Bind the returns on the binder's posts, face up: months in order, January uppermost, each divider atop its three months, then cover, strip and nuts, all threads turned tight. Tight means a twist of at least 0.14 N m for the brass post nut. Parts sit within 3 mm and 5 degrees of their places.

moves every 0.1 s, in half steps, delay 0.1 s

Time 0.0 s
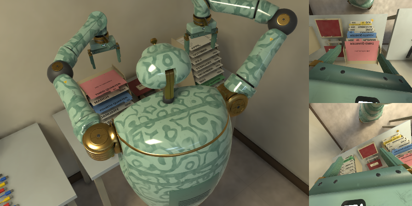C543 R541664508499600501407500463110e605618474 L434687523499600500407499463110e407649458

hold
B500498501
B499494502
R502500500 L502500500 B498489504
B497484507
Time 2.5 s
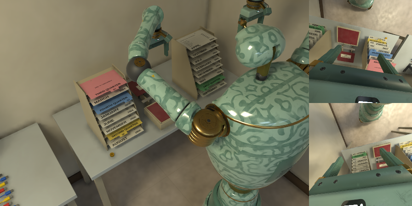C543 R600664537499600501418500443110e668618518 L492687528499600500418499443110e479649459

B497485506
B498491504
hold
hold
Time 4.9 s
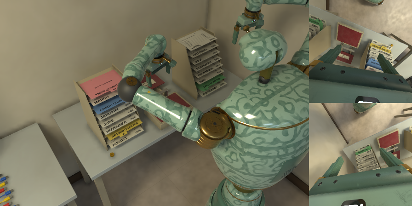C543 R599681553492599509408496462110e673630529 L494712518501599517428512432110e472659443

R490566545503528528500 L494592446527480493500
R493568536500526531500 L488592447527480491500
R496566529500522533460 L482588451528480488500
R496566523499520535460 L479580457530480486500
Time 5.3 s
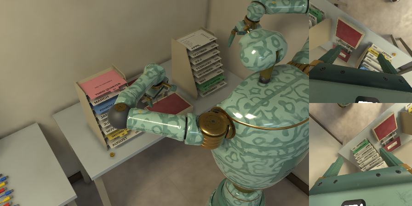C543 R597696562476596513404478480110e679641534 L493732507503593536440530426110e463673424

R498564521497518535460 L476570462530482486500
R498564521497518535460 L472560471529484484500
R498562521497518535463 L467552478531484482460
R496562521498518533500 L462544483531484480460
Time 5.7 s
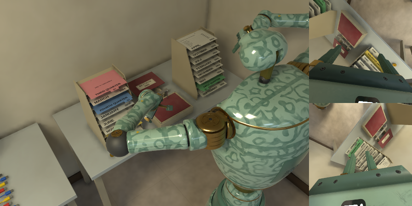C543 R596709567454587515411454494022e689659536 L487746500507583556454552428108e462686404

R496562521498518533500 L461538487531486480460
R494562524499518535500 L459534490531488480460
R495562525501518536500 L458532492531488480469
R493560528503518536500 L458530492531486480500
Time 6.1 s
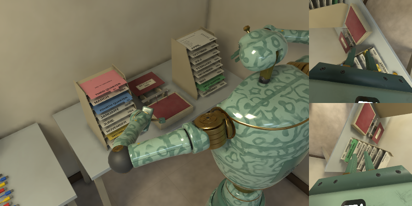C543 R595722572436574521425434505022e697679533 L480754497512567573469573438021e465691391

R489558527505516534500 L458528494531484482500
R489554527506516531500 L462524493530482486500
R490548524508514529500e498510500 L464520495526484489500e507514493
R490546524508512529500e498550490 L466520494527484491500e507528495
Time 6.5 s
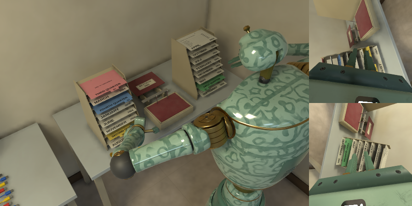C543 R593734578423556531444418511022e699689529 L472760496510549587485587453022e466694388

R487548525510512531500e494610471 L466522494529480492500
R479552529511514535500 L466524492529478494500
R481558528511516535500 L462522493530474496500
R481556530512516532500 L462520493530474496500
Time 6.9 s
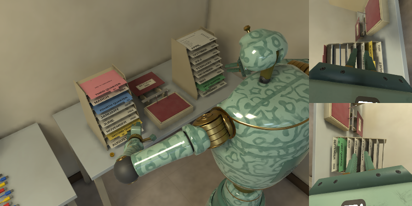C543 R590745583416535541466406510022e698707525 L465765494499530595494595470022e468701387

R486556531512516532500 L464522493530472498500
R485558536512516532500 L463524499530472498500
R479562547512514532500 L459530508528474499500
R470560553511512524500 L454532523522478500500
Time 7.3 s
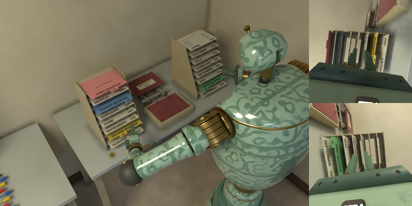C543 R586757590415511552490401504022e689725521 L457770493481509598499600491022e470710390

R466550556507508515500 L455536539514486499500
R471536549 L464530544508492498500
R481522538 L476520533
R492512522 L488508521
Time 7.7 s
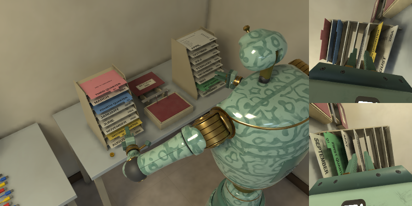C543 R579766600417500556500400500022e675733526 L448777501473499596500600501022e474721401

R498504509 L496502509
hold
R502500502
hold
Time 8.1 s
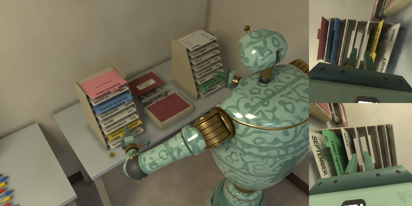C543 R578767602417500556500400500022e671734528 L447777502473500596500600500022e474723404

R499500506
R489500518
R478500531
R468500545
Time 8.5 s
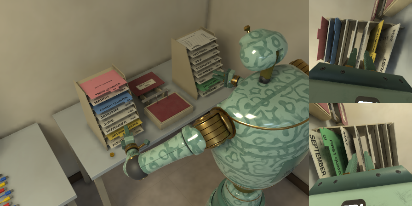C543 R577767605417500556500400500022e670734529 L447777502472500596500600500022e474723404

R468500545
R476498533
R487498519
hold
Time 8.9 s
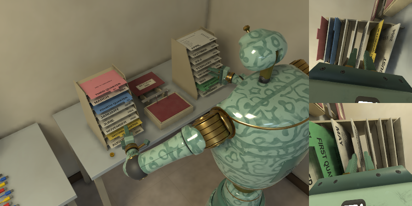C543 R571767612417500556500400500022e661733535 L447777503472500596500600500022e474723404

hold
R500500498
R500500500500500500478
hold
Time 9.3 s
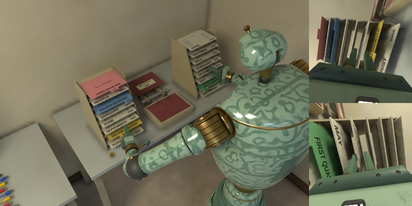C543 R571767613417500556500400500020e660733536 L447777502473500596500600500022e474723404

hold
hold
hold
Re500490510
R500500498e502478520
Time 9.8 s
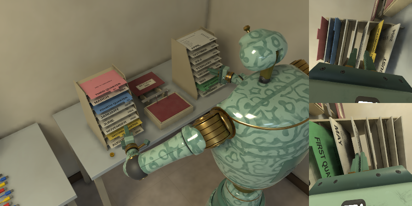C543 R571767613417500556500400500004e660733536 L447777502473500596500600500022e474723404

Re501472524
Re499472525
Re496472523
Re494470524
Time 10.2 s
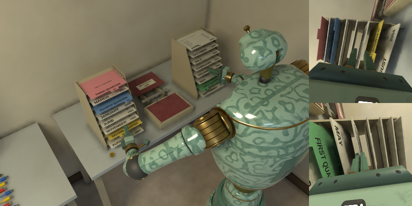C543 R570767613418500557500400500004e659728540 L447777502472500596500600500022e474723404

Re492470524
Re490470524
Re488470523
R504498497e494472520
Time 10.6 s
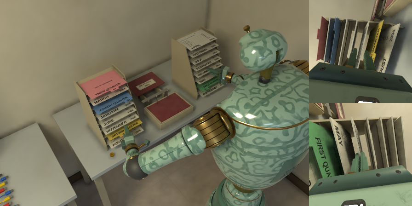C543 R570767613418500557501400500004e658722545 L447777502473500596500600500022e474723404

R511492486e514478509
R524488467
R543490441
R557494417
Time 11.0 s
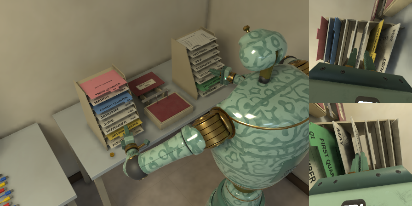C543 R574766608418501557499400500004e661717547 L447777503473500596500600500022e474723404

R565494408
R560494403
R544494400
R513496402
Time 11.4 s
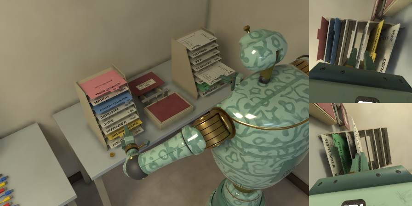C543 R586766592418501557499400501004e677713541 L447777502473500596500600500022e474723404

R463498414e495516495
R419498430
R398498438
R397498441
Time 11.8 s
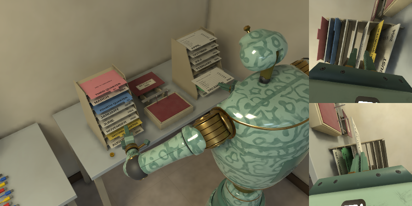C543 R577766573418500557499400500004e678716539 L447777502472500596500600500022e474723404

R399498440500498502500
R399498440e428550498
R399498442e422548495
R397500445e417546492
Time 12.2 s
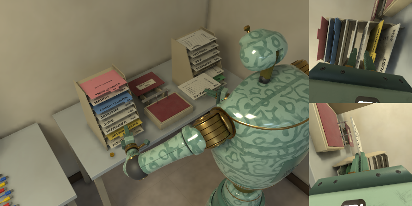C543 R556766560417500556500400500004e664727539 L447777502472500596500600500022e474723404

R395500451498500498500e412542489
R393500464495500497500e408534487
R390500479493500495500e404522490
R392504491491500494500
